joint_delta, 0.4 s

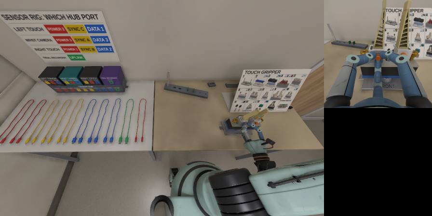R joints 80 58 139 98 96 -78, 279 -262 132, 100 1 -2, 0 -87 -50, 9, tips 0 -12 146, 11 6 146, -11 6 146. Torso joints 318. Base. Head 0 58. Camera 39 210 705, 53 0 -85, 0 -100 0

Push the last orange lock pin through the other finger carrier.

R482498499519505504491t500509495i489494494m512493492 B500500500
